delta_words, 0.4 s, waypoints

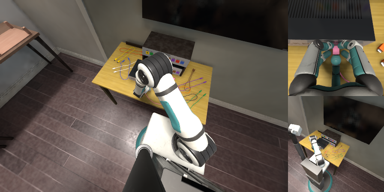R 25 833 503, 25 70 67, 35 58 -73, 28, tips 0 -22 147, 20 -7 147, 15 18 145, 12 -17 93, -22 -8 145. Base. Camera 1637, 0 91 42, 100 0 0

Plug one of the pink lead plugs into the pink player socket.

R near 1 close 1t500500500i502499501m498498501r500500500l502501501 B500500500
